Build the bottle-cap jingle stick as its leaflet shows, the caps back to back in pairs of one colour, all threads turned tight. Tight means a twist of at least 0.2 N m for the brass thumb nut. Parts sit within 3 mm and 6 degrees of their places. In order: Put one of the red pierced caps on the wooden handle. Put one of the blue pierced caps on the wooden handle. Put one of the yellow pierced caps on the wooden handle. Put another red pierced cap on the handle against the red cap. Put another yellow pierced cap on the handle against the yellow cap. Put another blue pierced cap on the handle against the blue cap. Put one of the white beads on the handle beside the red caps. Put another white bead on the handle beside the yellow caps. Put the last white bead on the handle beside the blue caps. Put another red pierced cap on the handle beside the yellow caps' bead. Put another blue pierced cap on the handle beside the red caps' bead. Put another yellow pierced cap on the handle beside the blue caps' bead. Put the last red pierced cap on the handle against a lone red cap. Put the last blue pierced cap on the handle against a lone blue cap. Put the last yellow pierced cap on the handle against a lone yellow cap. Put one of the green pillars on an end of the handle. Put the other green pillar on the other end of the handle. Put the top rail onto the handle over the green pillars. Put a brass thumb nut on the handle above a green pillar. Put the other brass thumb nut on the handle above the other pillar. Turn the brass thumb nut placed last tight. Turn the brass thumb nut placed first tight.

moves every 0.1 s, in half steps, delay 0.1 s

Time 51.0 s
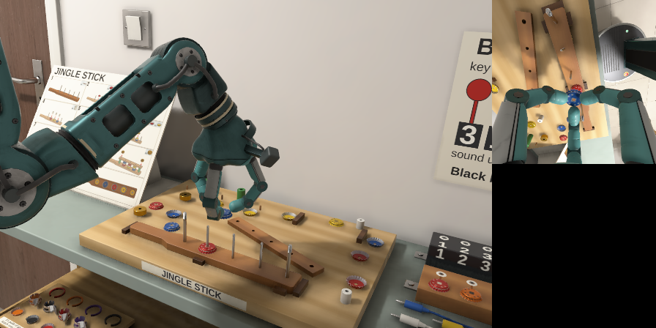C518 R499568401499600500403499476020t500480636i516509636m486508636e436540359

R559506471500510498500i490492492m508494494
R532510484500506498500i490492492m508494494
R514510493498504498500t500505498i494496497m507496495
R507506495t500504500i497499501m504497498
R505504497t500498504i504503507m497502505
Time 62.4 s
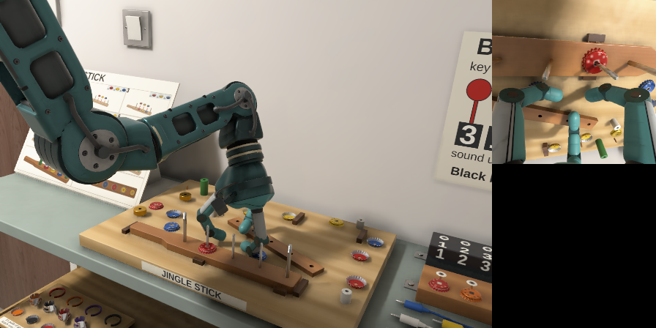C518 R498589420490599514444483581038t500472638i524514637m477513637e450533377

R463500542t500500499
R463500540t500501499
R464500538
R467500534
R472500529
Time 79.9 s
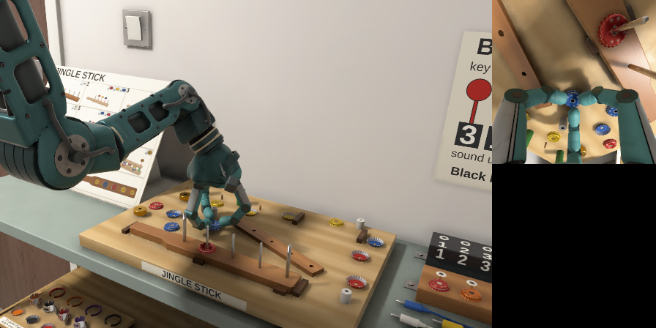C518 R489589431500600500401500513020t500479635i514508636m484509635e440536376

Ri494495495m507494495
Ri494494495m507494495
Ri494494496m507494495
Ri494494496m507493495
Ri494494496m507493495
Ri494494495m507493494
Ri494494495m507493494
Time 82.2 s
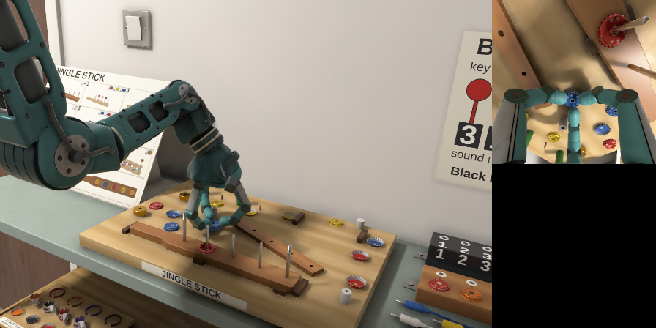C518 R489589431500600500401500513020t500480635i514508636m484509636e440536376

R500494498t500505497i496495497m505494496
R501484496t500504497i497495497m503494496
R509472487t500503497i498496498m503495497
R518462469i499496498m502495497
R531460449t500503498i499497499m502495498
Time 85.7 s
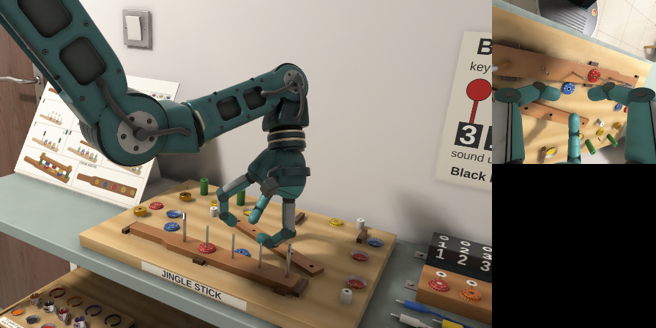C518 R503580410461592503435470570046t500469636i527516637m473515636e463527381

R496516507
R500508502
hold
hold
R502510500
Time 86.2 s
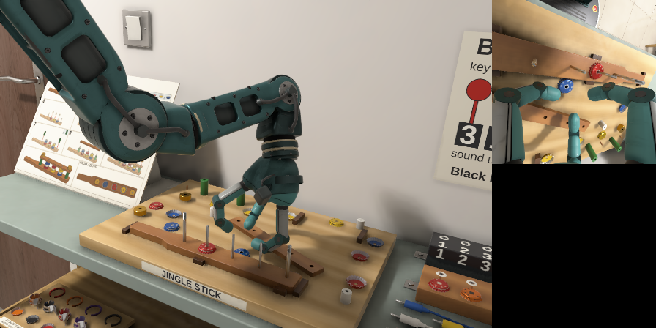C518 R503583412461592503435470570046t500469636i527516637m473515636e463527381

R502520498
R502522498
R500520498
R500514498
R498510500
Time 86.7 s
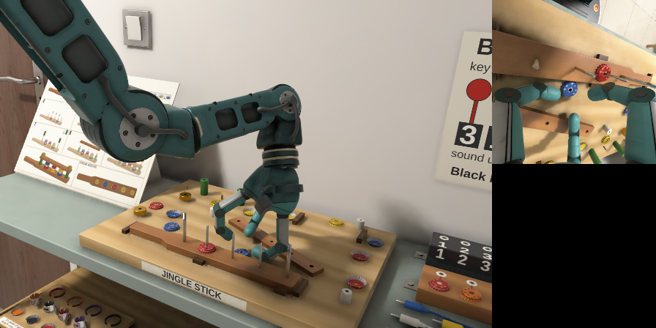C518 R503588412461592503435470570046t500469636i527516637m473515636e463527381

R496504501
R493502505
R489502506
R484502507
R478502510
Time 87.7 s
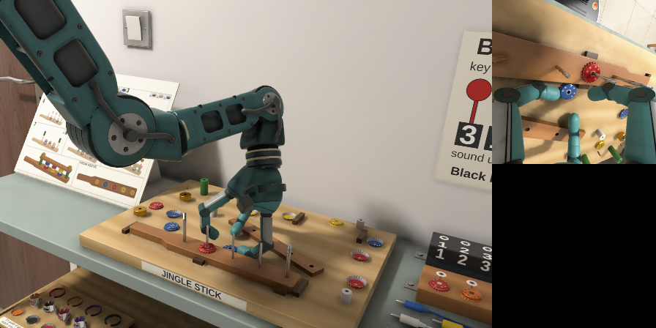C518 R497588415463593503435471570048t500465637i527516637m473515636e458529381

R460506525501504504500t500506500
R455508530501508504500t500510499
R452510537501512506500t500515498
R449514543501516506500t500522497
R446518544502516509500t500528495
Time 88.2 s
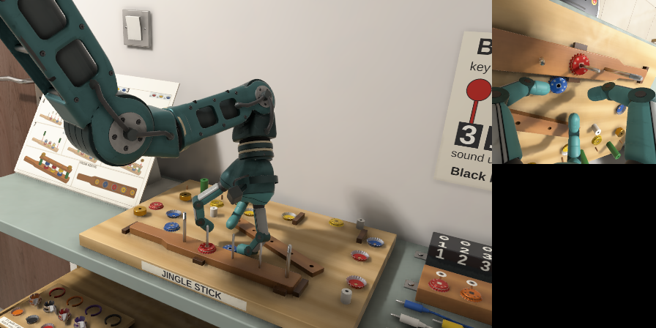C518 R494586420465594504438474574058t500450639i527516637m473515636e457528384

R445520542504516511500t500532494
R460516527503518507500t500517495
R488498518504514503500t500497500
R501498506502510502500t500491502
R505498503502506502500t500491502
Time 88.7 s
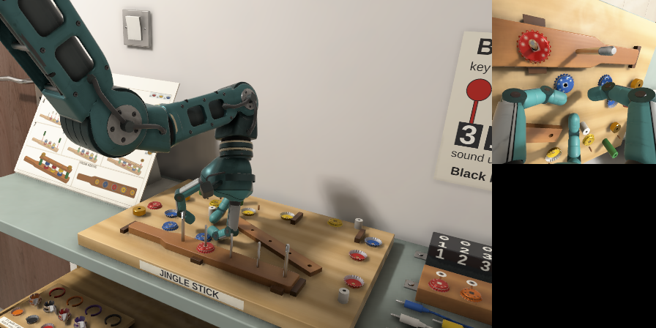C518 R485589429463592509448471580041t500476634i527516637m473516636e456528387

R504498503t500494502
R500494502500500498500
R496488499499496494500t500497501
R496482497498492487500t500499500
R497482495498488481500
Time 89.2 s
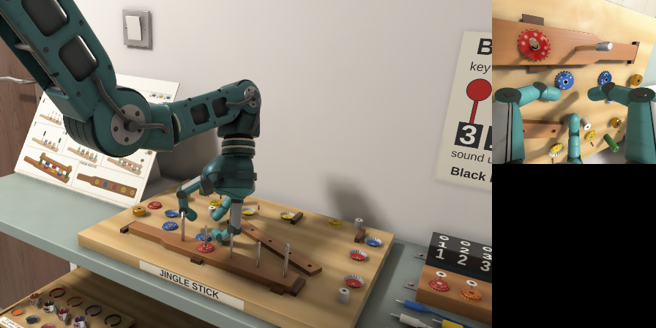C518 R486587429465593509447472580046t500468637i527516637m473516636e455529386

R499484496496484479500t500501500
R497490495497484477500
R496494497497484475500
R497498495497484475500
R499500496497484475500
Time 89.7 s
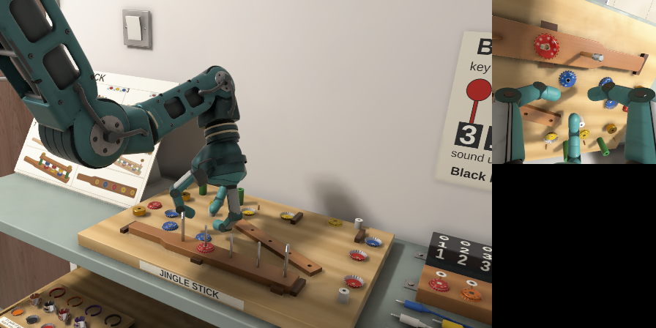C518 R486584427484599503432487573046t500469637i527516637m473516636e447532383

R499504496496486479500
R501506496497488483500
R500506498498492489500
R500504500499496494500
hold
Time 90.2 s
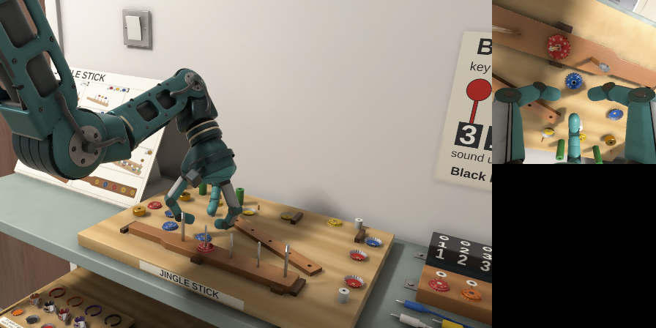C518 R486585426499600500424500565046t500469637i527516637m473516636e442534380

R500500500
hold
hold
R498498498501498506500
R499498496500496512500
R500498492498496518500
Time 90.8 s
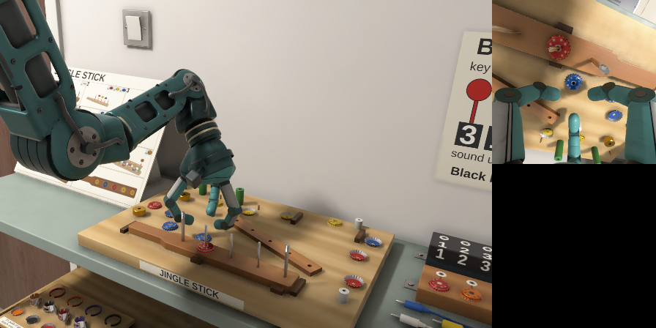C518 R486585426496600500423497564046t500469637i527516637m473516636e443534380

R498498489499496524500
R496500487499494526500
R496502487498494528500
R496504489498494528500
R498506489499496524500
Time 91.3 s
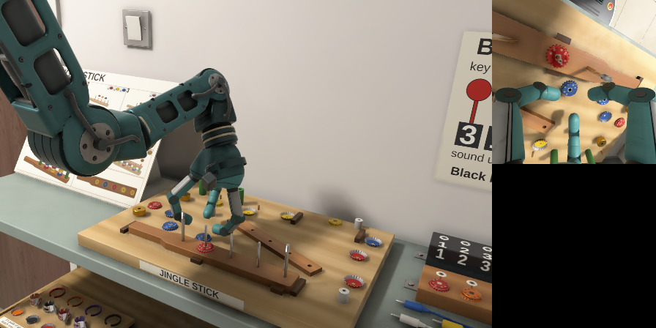C518 R485585423473596498423479560046t500469637i527516637m473516636e448533381

R498510491500496520500
R499512494499496516500
R499514496500498510500
R500512498
R500510500500500500500
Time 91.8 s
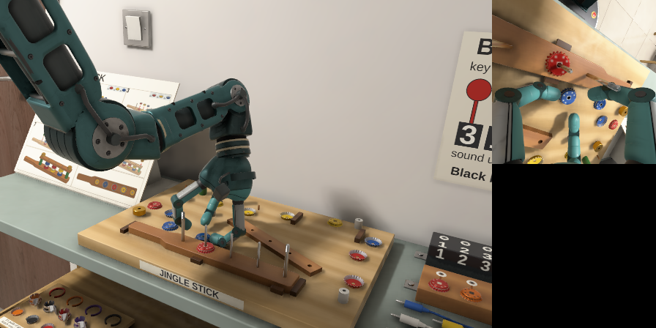C518 R484588421461592497425470559046t500469637i527516637m473516636e451531382

R500506500
R498502502
R493502503
R489502504
R485502505
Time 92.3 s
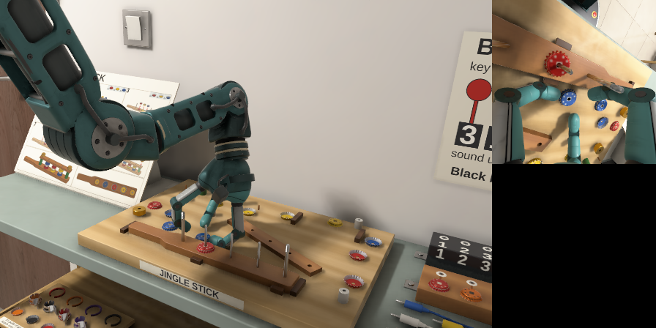C518 R483588422462592497424471559046t500468637i527516637m473516636e451531382

R480502506
R480502510
R487502516
R492502521
R495502524
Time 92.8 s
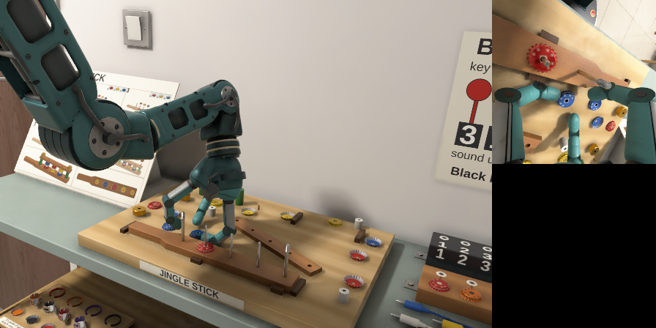C518 R479589425461592497425471559046t500468637i527516637m473516636e450531383

R497502524
R498502520
R497502516
R498502510
R498502508
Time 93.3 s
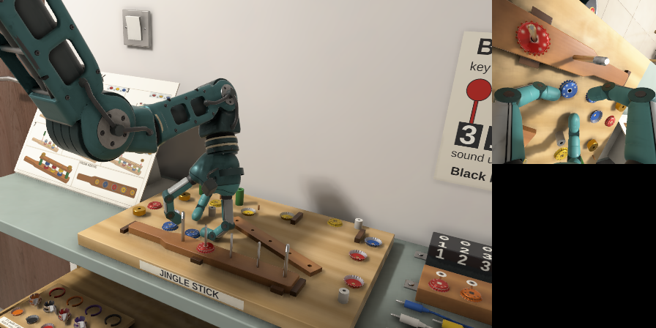C518 R479589429461592496425471559046t500468637i527516637m473516636e451530387

R501498504
R502496500t500500499
R503490496501500494500
R501484496500500488500t500500499
R500482498502502482500t500500501
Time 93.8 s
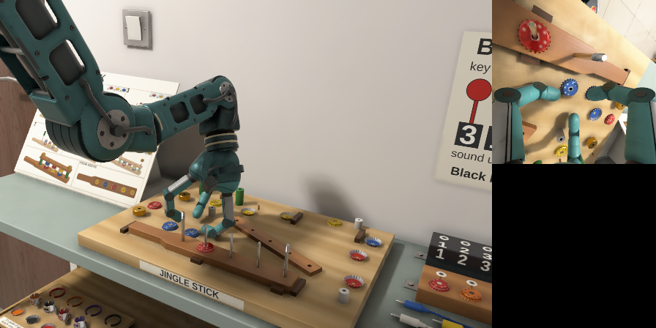C518 R479587429465594497423473559046t500469636i527516637m473516636e449530386

R500484498502502478500t500500501
R502488498503502476500
R504492499501502476500
R504498499501502476500
R504502499501502476500
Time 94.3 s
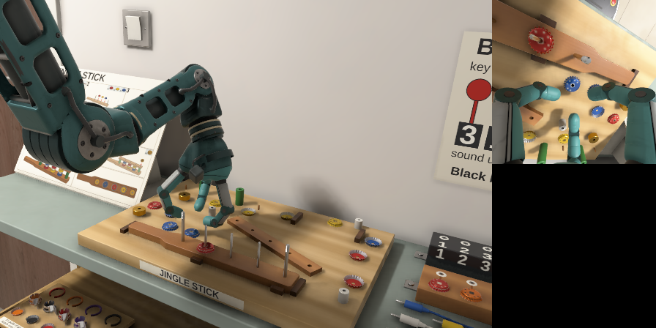C518 R481584428486599499421489560046t500469637i527516637m473516636e443533382

R502504498502502480500
R502504500501502484500
R502504500500500488500
hold
R500502500500500498500
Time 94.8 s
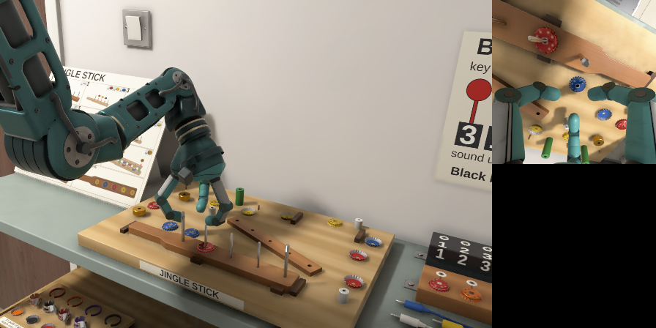C518 R482585428499600500420500560046t500469637i527516637m473516636e440535380

hold
hold
hold
R496500491497498505500t500504500i496497500m504498500
R491502486494496511500
R491510484488494518500t500505500m504498500
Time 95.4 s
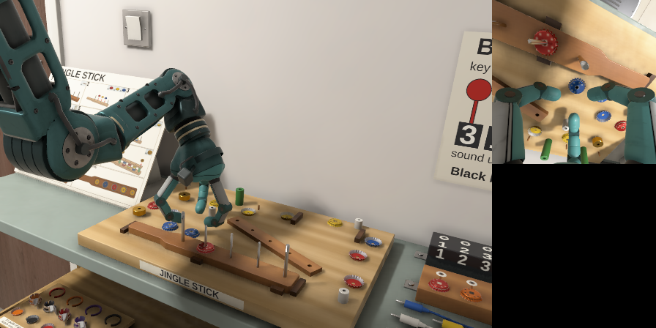C518 R480585427496600498420498559040t500471637i525514637m475514636e440535379

R493518486488494520500t500502499i498499499m502499499
R496522491491496514500t500503498i496498498m504498498
R498522498496498507500t500499500i499500500m501500500
R500516500t500501500i497498499m503499499
R500510500t500500501i501500501m499500501
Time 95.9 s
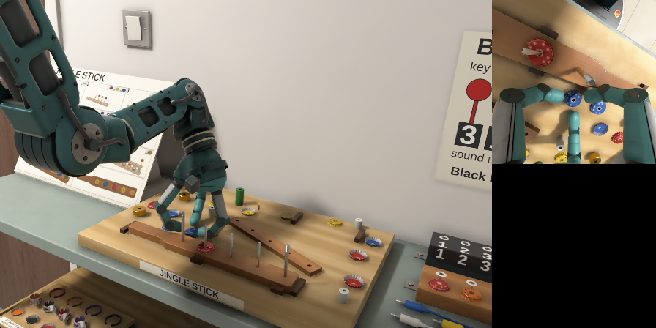C518 R479590425485598491418493557034t500474636i522512636m479512635e443534381

R500504500500500500500t500501500i498499500m501499500
Ri501501501m499501501
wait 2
Rt500501500i499499500m501500500
Rt500502500i497498499m502499499
R502500500
R504500501501502496500m502499499
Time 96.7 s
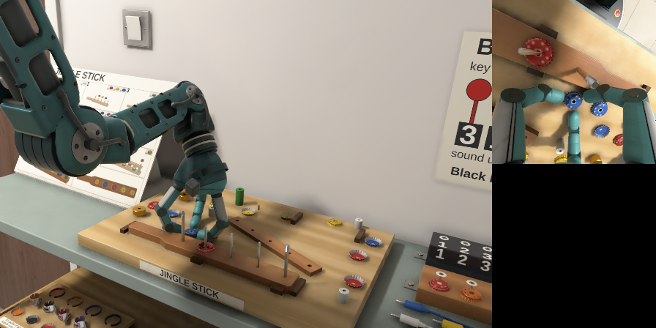C518 R479591425485598491418493557031t500476636i520512636m479512636e443534381

R507500504502506492500m500500501
R509500506504510491500t500500501i501501501
R511500508506510489500
R513500509507512487500
R511500506507512487500i501501501
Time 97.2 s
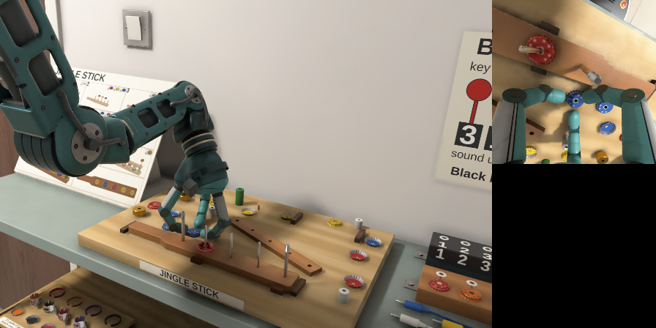C518 R482591426492600495422497562030t500476637i520511636m480512636e442534381

R509502506507512487500
R505502503506510491500
R500506500
R496506497i501501502
R493504496
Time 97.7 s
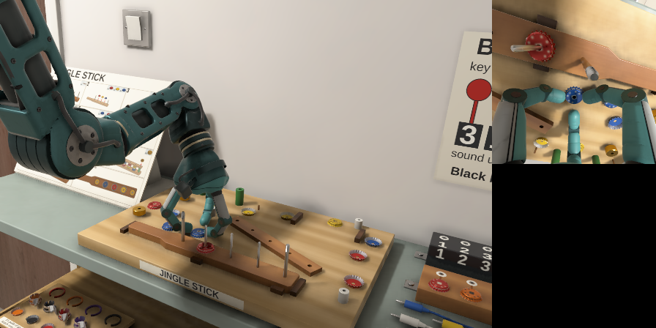C518 R483591427500600500427500568030t500476637i519511635m480512636e441534380

R493504494
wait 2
Ri500500499
R500500500
hold
R499502496
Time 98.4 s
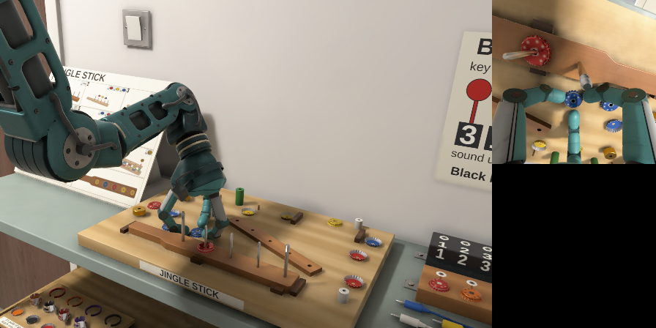C518 R482591426499600500427500568031t500476637i521512636m480512636e441535379

hold
hold
hold
Rt500505500i496498500m504498500
hold
Ri496498500m504498500
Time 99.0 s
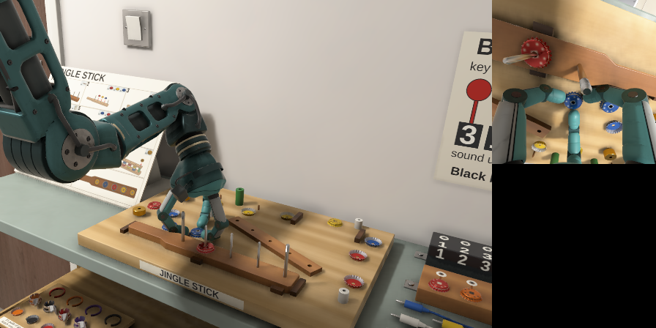C518 R482591426499600500427500568027t500479637i519511636m481511636e440535379

Rt500501500
Rt500502498i495497497m505497497
Rt500507495i490494493m510494493
Rt500510493i486492490m514492490
hold
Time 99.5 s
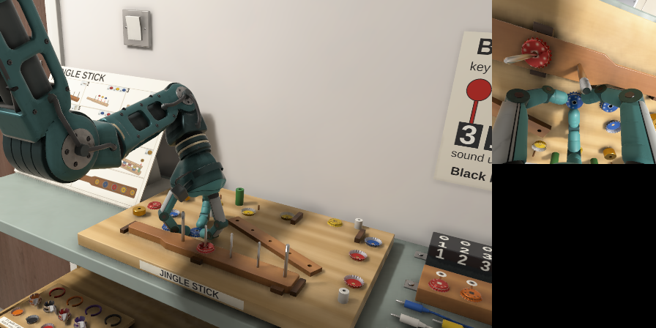C518 R482591426500600500427500568023t500481636i518510636m483510636e440535379

Rt500508495
hold
Rt500508496i487492492
R500504498
hold
R500502500t500508495
hold
R500500500
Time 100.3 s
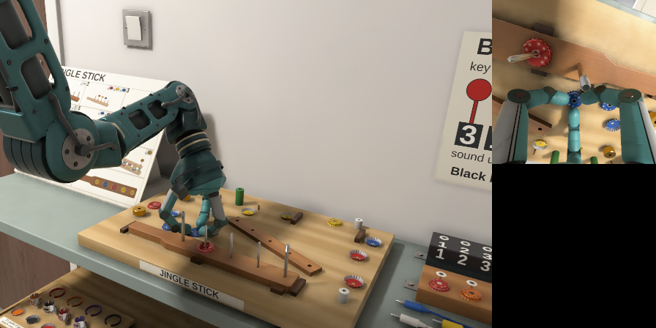C518 R482590426499600500427500568020t500482635i517510636m484509635e440535379

R500498498
R500498500
R500496500
R500494500
R500494500
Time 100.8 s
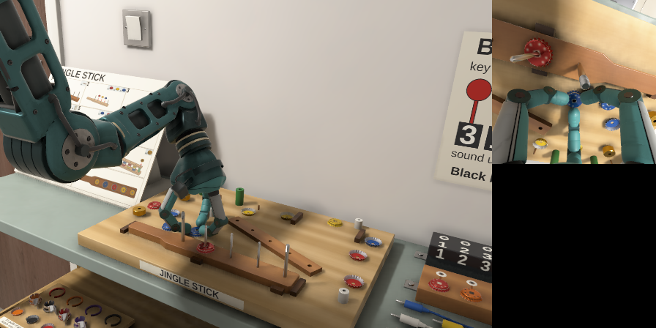C518 R482589426499600500427500568020t500482635i517510636m484509635e440535379

R500494500
R500494500
hold
hold
hold
R500496500
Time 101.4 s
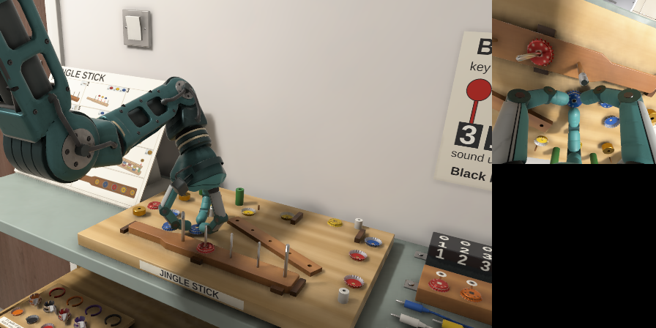C518 R482588426499600500427500568020t500482635i517510636m484509635e440535379

R500490500
R500482500500496498500
R500474500500494498500
R500468498500490500500
R503466496500488500500i486492490
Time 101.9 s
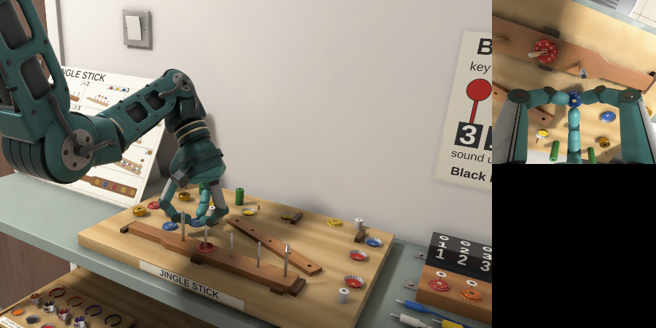C518 R482583426500600500424500565020t500482635i517510636m484509635e440535378

R508466491500486500500
R513470488500486500500
R516474483500486500500
R518478479500486500500
R521484476500486500500
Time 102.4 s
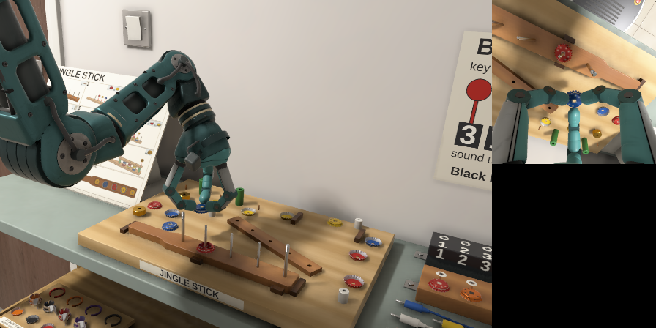C518 R485575422500600500416500555020t500482635i517510636m484509635e440536376

R521488476500486500500
R524490474500486500500
R524492474498488500500
R524494472498488500500
R524496474500486500500
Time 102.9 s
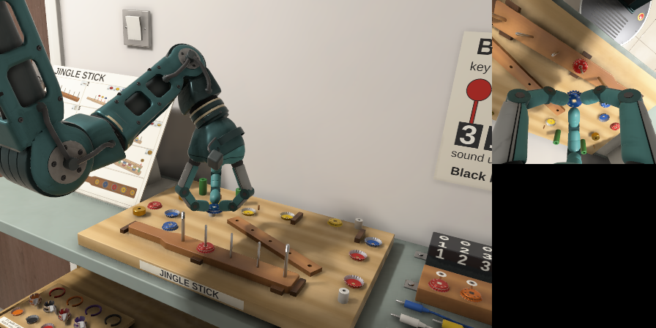C518 R492573415500600500410500544020t500482635i517510636m484509635e441537372

R524496474500486500500
R524496472500486498500
R524496472500486498500
R524496474500486500500
R524496474500488500500
